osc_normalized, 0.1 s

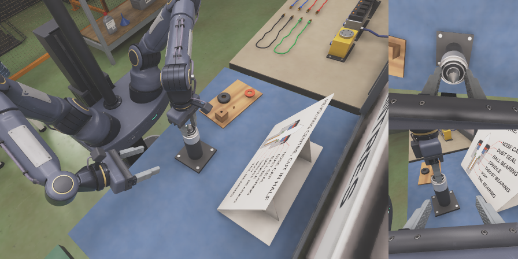R 467 -184 244, 23 86 -45, 96 -27 0, 80. L 461 4 179, 0 0 -100, 0 -100 0, 41. Base. Camera 850 -328 832, -45 41 -79, 79 60 -14

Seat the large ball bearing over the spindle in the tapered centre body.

[0.000, 0.000, 0.000, 0.000, 0.000, 0.000, -0.45, 0.000, 0.000, 0.000, 0.000, 0.000, 0.000, 0.01, 0.000, 0.000, 0.000]
